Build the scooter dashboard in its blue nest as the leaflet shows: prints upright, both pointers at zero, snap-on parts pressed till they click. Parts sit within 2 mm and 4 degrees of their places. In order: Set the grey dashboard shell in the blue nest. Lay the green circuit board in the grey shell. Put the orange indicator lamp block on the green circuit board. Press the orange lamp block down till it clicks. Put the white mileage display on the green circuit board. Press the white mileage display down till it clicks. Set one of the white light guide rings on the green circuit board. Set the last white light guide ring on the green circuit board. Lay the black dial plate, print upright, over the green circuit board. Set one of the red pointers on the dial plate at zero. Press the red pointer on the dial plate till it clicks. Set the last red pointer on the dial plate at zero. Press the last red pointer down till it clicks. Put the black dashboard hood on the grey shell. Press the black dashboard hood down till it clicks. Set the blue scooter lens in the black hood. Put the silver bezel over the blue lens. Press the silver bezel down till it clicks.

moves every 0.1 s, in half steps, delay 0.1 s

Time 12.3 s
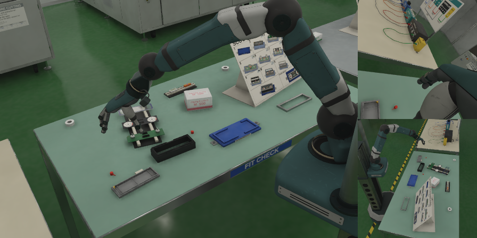C534 R448667480500600500401500516096t515488623i521606624m504606625e558582466

hold
R500494500
R500480500e500482500
R500464500e500464500
R500450500e502454500
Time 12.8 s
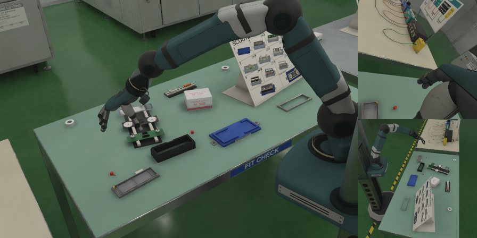C534 R448665480500600500401500516096t515488623i521606624m504606625e558581466

R502448500e502456500
R500452500e502456500
R500456502e500456500
R500462502e498458500
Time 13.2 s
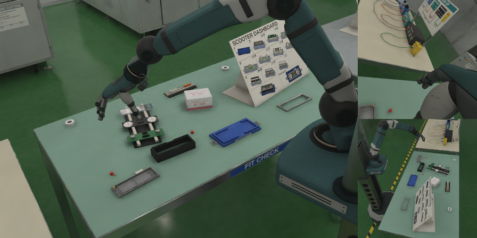C534 R448653480500600500401500516096t515488623i521606624m504606625e559569466

R500472500e496462501
hold
hold
hold
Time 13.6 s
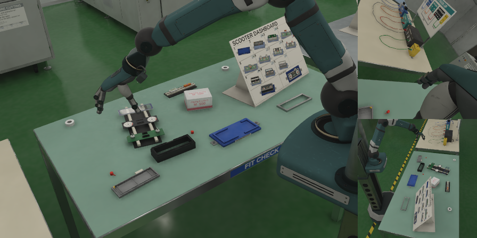C534 R448650480500600500401500516096t515488623i521606624m504606625e558564466

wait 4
Ri501500500m501500500
Ri502500500m502500500
hold
hold
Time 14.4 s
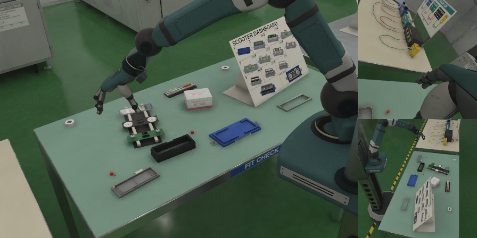C534 R448650480500600500401500516096t515488623i523606624m506606625e558564466

hold
Ri501500500
hold
R503502495t500508501i500489501m500492500
R507510478500496500500t500511501i500485501m500488500
R514518456500492500500t500513501i500486501m500488500
R519526432500488500500t500505500i500496500m501490500
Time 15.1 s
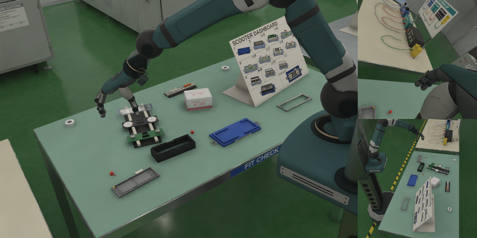C534 R449652475500600500401500513080t515498624i524591626m506596625e559564465

R523532416500484500500t500505500i500498500m501495500
R527538405500482500500t500502500i500500499m500499500
R528540399500482500500t500510501i500495500m500497500
R529540397500482500500t500503500i500499500m500498500
